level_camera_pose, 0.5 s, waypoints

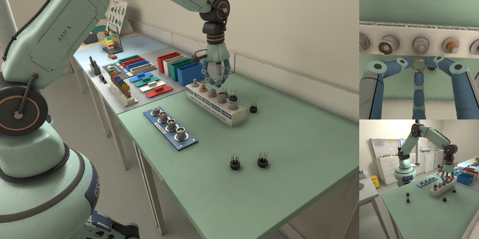R 98 391 839, 1 100 1, -5 -1 100, 23, tips 0 -19 146, 17 10 146, -17 10 146. Base. Camera 497, -6 54 84, 99 11 0
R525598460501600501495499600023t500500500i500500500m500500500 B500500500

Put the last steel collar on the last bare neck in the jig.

R475600455500600500499500600008t500505498i492496497m507497497
